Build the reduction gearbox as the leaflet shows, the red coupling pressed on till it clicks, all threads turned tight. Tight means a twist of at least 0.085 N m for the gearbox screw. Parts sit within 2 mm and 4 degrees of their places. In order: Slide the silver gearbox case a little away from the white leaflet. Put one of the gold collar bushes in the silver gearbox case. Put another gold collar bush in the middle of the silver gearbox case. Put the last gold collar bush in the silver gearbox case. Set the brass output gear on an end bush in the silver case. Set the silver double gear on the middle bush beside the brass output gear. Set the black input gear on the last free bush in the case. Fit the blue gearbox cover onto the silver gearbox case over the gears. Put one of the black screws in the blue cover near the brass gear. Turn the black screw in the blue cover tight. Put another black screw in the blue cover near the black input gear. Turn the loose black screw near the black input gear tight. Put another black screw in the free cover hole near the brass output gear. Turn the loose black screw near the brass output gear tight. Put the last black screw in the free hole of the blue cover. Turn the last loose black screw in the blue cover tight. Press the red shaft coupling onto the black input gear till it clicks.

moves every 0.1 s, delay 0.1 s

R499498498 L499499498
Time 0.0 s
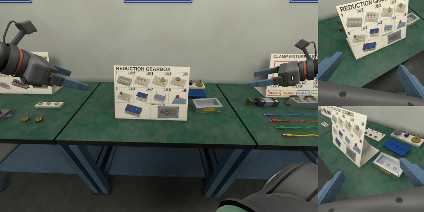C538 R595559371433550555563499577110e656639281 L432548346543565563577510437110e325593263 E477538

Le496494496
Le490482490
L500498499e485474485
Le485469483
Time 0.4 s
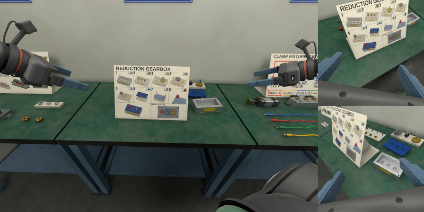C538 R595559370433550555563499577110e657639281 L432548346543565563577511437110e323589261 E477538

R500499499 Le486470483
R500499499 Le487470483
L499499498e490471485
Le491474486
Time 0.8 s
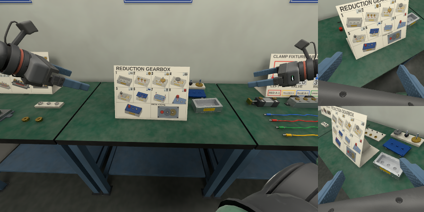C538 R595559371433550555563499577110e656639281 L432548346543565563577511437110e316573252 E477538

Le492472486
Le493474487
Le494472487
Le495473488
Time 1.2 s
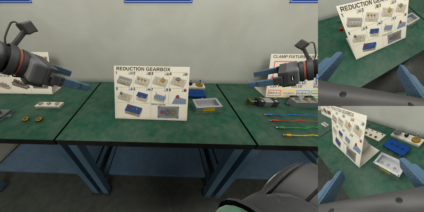C538 R595560371433550555563499577110e656640281 L432549346543565563577511437110e313561246 E477538

Re501499502 Le496475489
Re501499502 Le497475489
Le498474490
Le499476491
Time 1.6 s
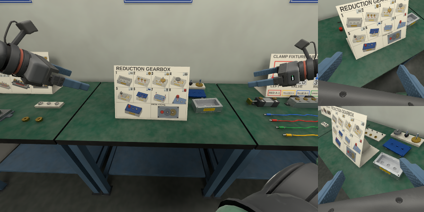C538 R595559371433550555563499577110e656639281 L432548346543565563577511437110e311549241 E477538

Le500476492
Le499477491
Le500476491
Le501477492
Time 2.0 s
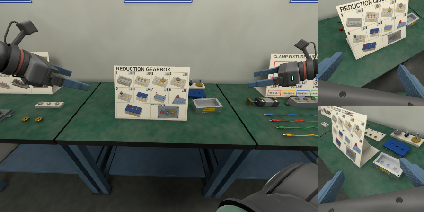C538 R595559371433550555563499577110e656639281 L432548346543565563577510437110e311539237 E477538

Le501477492
Le502477493
Le503476493
Le503476493
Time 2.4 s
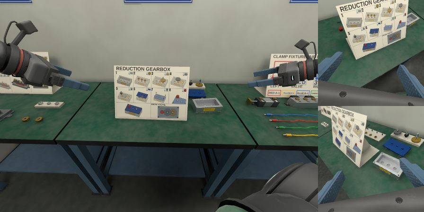C538 R595559371433550555563499577110e656639281 L432548346543565563577510437110e312532234 E477538

Le504477494
Le504477494
Le505477494
Le506476494
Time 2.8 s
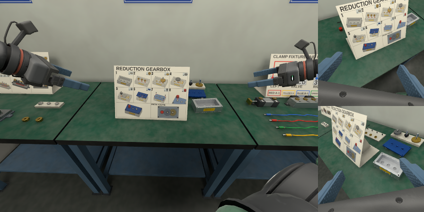C538 R595559371433550555563499577110e656639281 L432548346543565563577510437110e313519229 E477538

Le507475495
Le507476495
Le507476495
Le508476495
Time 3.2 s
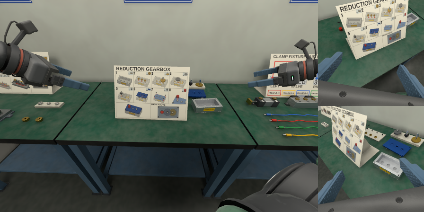C538 R595559371433550555563499577110e656639281 L432548346543565563577510437110e316509226 E477538

Le509475495
Le510475496
Le510476497
hold
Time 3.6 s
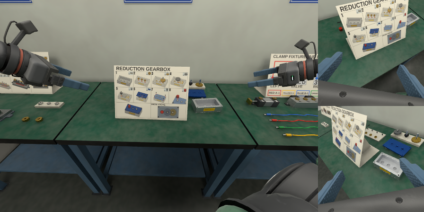C538 R595559371433550555563499577110e656639281 L432548346543565563577510437110e320499223 E477538

hold
hold
hold
hold
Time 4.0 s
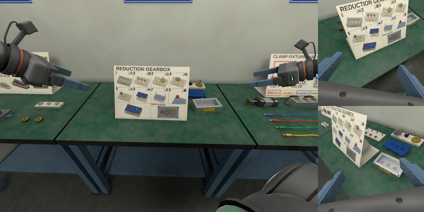C538 R595559371433550555563499577110e656639281 L432548346543565563577510437110e320498222 E477538

hold
R500497498 L500498498
R499494499e501494501 L499494498e501494502
R499489499e501489501 L499489499e501489502
R499484498e500484500 L499484499e501484503
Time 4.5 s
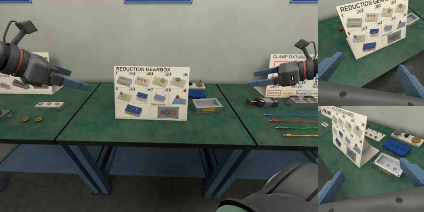C538 R595559371433550555563499577110e657639281 L432548346543565563577510437110e321497222 E477538

R500480498e500481500 L500481498e500482504
R500475498e501477501 L500476498e500479503
R500472498e503474504 L499473498e501478503
R499473499e503475504 L499474499e501479502
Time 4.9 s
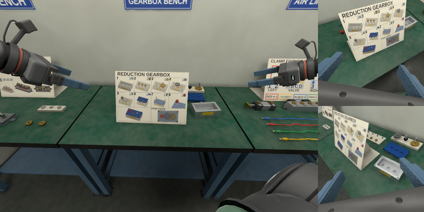C538 R595558371433550555563499577110e657639282 L432547346543565563577510437110e321497222 E477538

R499476499e502477502 L499477499e500480503
R499477499e500478501 L500478499e500479504
R500476498e501477501 L500476498e500478503
R499477498e501478501 L499477498e500479503
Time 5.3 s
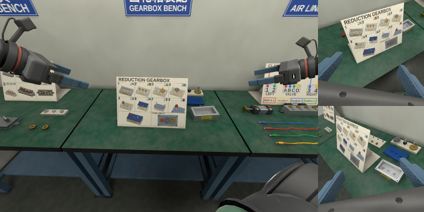C538 R595557371433550555563499577110e657638282 L432547346543565563577510437110e321497222 E477538

R499479498e500479500 L499479498e500480503
R499478498e500479500 L499478498e500479504
R500475499e501476501 L500476498e500478504
R500474499e501475501 L500475499e501477504
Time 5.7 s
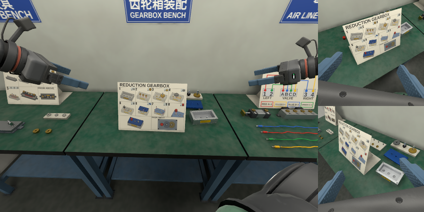C538 R595558371433550555563499577110e657638282 L432546346543565563577510437110e321497222 E477538

R500477498e500477500 L499477499e501478504
R499477498e501478500 L499477498e500478503
R499476498e501477501 L499477498e500479503
R499476498e501477501 L500477498e500478504
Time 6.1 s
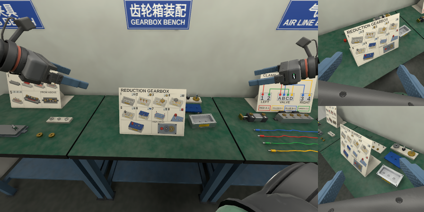C538 R595557371433550555563499577110e657638282 L432546346543565563577510437110e321497222 E477538

R499478498e500478501 L499478498e500478504
R499477499e500477501 L499477498e500478504
R500475499e501476501 L499476498e500477504
R500474498e501475501 L500475498e501477504
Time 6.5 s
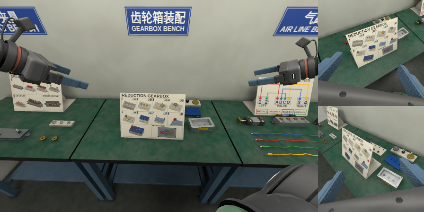C538 R595558371433550555563499577110e657640282 L432547346543565563577510437110e321498221 E477538

R499476498e501476501 L500476498e501478504
R499478498e501478500 L499478498e501479504
R499477498e501478501 L499478499e501479504
R500477498e501478501 L499478499e500479504
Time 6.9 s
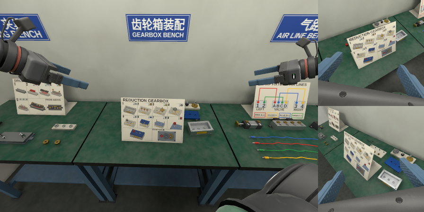C538 R595558371433550555563499577110e657639282 L432547346543565563577510437110e321498221 E477538

R500478498e500478500 L500478498e500479504
R499482498e498481498 L500482498e500479505
R499486498e498486498 L499487498e500483505
R499492498e499491499 L499493498e500491504
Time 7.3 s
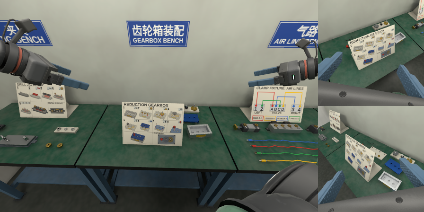C538 R595559371433550555563499577110e656639281 L432548346543565563577510437110e321497222 E477538

hold
hold
R500497499
hold
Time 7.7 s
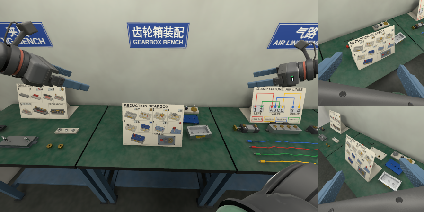C538 R595559371433550555563499577110e656639281 L432548346543565563577510437110e321497222 E477538

hold
B500499498
B502497491
B505494480
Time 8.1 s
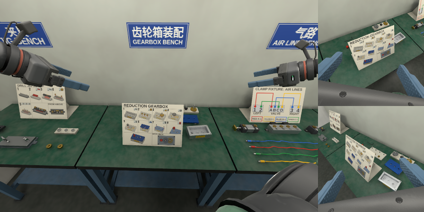C538 R595559371433550555563499577110e657639281 L432548346543565563577510437110e321497222 E477538

B508490468
B510486457
B512482446
B514480438
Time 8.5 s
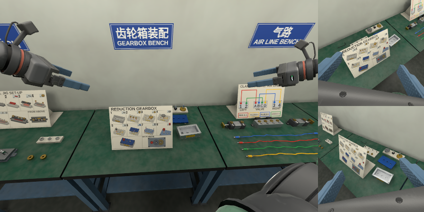C538 R595559371433550555563499577110e656639284 L432549347543565563577510437110e321497219 E477538

B516477430
B518475423
B518473419
B518473420
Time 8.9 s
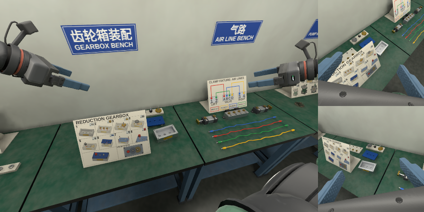C538 R595559371433550555563499577110e657639281 L432548346543565563577510437110e321497222 E477538

L500498497 B518473418
B518474421
B517475424
B515478433
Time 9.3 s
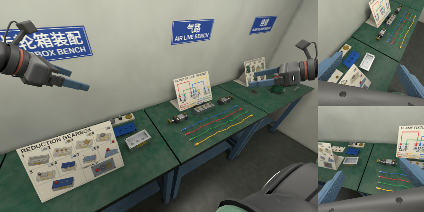C538 R595559370433550555563500577110e656639280 L432548346543565563577510437110e321497221 E477538

B513480440
B512483449
B509487460
B507491471
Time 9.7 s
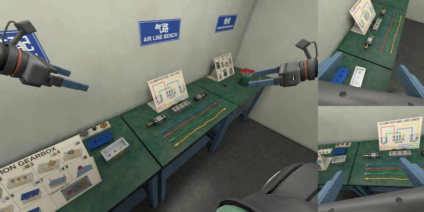C538 R595559370433550555563499577110e654639282 L432548345543565563577511437110e319497217 E477538

B504495483
hold
hold
hold
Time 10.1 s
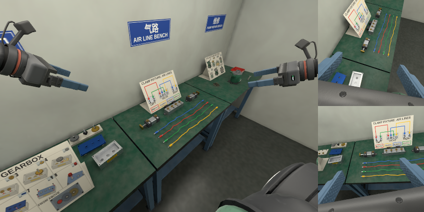C538 R595559370433550555563499577110e656639280 L431548345543565563577510437110e320498220 E477538

hold
hold
B500500500 E501500
E516504
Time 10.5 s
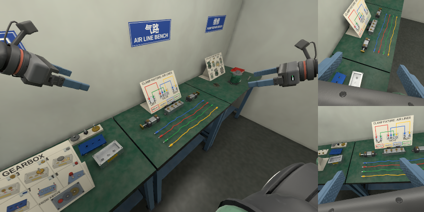C538 R595559371433550555563499577110e657639281 L432548346543565563577510437110e321497222 E477538

E544510
E578518
E606525
E618528
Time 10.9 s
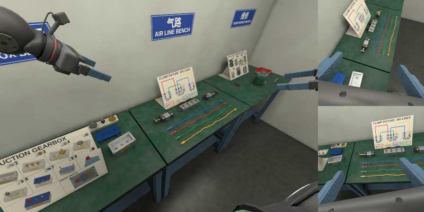C542 R628558343449550570581499559110e665638241 L464547360557565550558510420110e325496267 E491541

E611526
E586520
hold
hold
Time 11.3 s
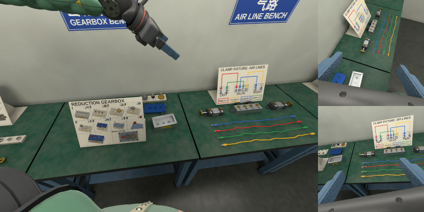C547 R662556285481550584597499523110e656636176 L518545365572565524522510403110e354494334 E514547

hold
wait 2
R498498499
L498499499
L498501501
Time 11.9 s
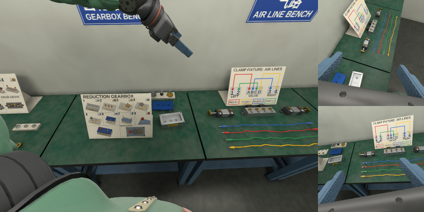C547 R664556280483550585598499520110e655636172 L522545364573565522520510402110e357494338 E516547

L500505506
L501514511500500501500
L501529514499500504500e514504515
L501542515498500506500e518504518
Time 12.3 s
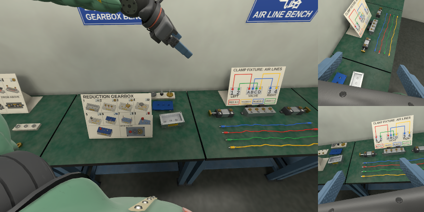C547 R664556280483550585598499520110e655636172 L522548367573565522519511402110e358495340 E516547

L500551514497500509500e525504522
L499554512497500511500e527502523
L499554511497500513500e531501524
L498554511496499513500e533503525
